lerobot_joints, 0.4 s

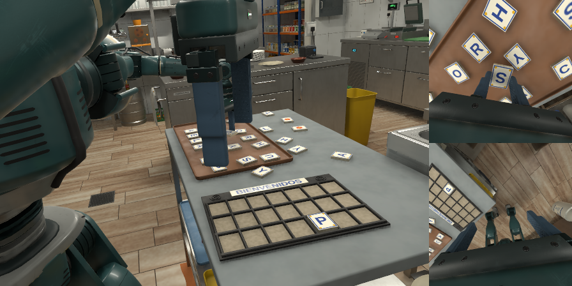R joints 99 21 -67 96 -78 115 -101, 412 -61 302, 0 0 -100, 0 -100 0, 110. L joints 96 114 -104 95 86 -82 -43, 216 635 55, -2 1 -100, -42 -91 0, 39. Torso joints 410. Base. Camera 488 -353 404, -29 89 -36, 96 28 -9
{"right_j1.pos": 98.9, "right_j2.pos": 20.9, "right_j3.pos": -66.7, "right_j4.pos": 95.5, "right_j5.pos": -78.2, "right_j6.pos": 115.2, "right_j7.pos": -101.0, "right_grip.pos": 100, "left_j1.pos": 95.9, "left_j2.pos": 113.7, "left_j3.pos": -104.3, "left_j4.pos": 94.7, "left_j5.pos": 86.2, "left_j6.pos": -82.1, "left_j7.pos": -42.9, "left_grip.pos": 35, "t1.pos": 410.2, "forward.pos": 0.0, "left.pos": 0.0, "turn_left.pos": 0.0}

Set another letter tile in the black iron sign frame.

{"right_j1.pos": 98.8, "right_j2.pos": 20.9, "right_j3.pos": -66.7, "right_j4.pos": 95.6, "right_j5.pos": -78.2, "right_j6.pos": 115.1, "right_j7.pos": -101.0, "right_grip.pos": 100, "left_j1.pos": 94.1, "left_j2.pos": 101.7, "left_j3.pos": -104.7, "left_j4.pos": 102.8, "left_j5.pos": 86.7, "left_j6.pos": -80.6, "left_j7.pos": -31.4, "left_grip.pos": 1, "t1.pos": 410.3, "forward.pos": -0.1, "left.pos": 0.2, "turn_left.pos": 0.0}
